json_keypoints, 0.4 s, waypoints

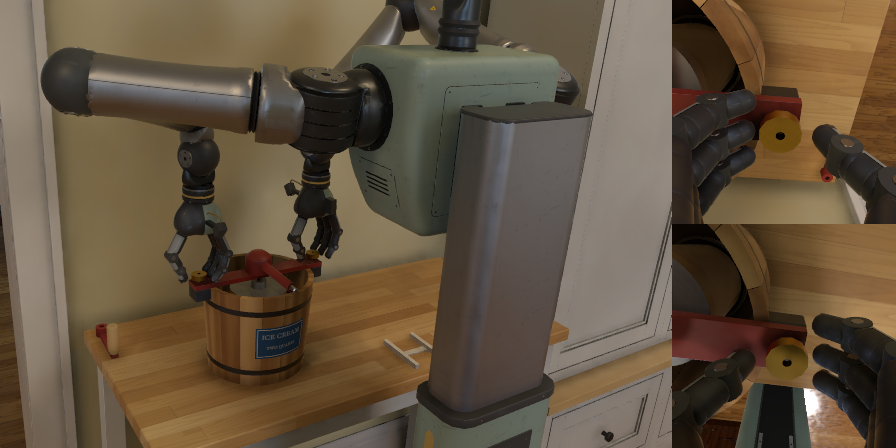R 385 42 231, 1 0 -100, 22 -98 0, 40, tips 0 -30 145, 23 28 146, 0 28 147, -23 28 146. L 383 302 232, 0 1 -100, -2 100 1, 40, tips 0 30 145, 23 -28 147, 0 -28 147, -23 -28 147. Base. Camera -790 783 806, 78 -53 -35, -54 -84 6
{"right": {"points": [384.7, 42.1, 350.6, 378.7, 71.3, 230.6, 391.9, 12.7, 230.7], "thumb": [0.0, -29.6, 145.0], "index": [23.0, 28.0, 146.3], "middle": [0.0, 28.2, 146.8], "ring": [-23.0, 27.8, 146.4]}, "left": {"points": [383.4, 300.7, 351.5, 382.8, 332.5, 231.9, 384.0, 272.2, 231.1], "thumb": [0.0, 29.7, 145.1], "index": [23.0, -27.8, 146.8], "middle": [0.0, -28.4, 146.9], "ring": [-23.0, -27.7, 146.6]}, "base": [0.0, 0.0, 0.000]}

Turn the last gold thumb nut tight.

{"right": {"points": [382.9, 40.3, 350.4, 355.8, 52.4, 230.3, 410.7, 28.2, 230.5], "thumb": [0.0, -29.8, 144.9], "index": [23.0, 28.1, 146.3], "middle": [0.0, 28.1, 147.0], "ring": [-23.0, 28.1, 146.3]}, "left": {"points": [381.0, 299.8, 351.0, 357.0, 320.2, 231.3, 405.0, 283.4, 230.7], "thumb": [0.0, 30.1, 145.0], "index": [23.0, -27.0, 146.6], "middle": [0.0, -28.7, 146.7], "ring": [-23.0, -27.4, 146.6]}}
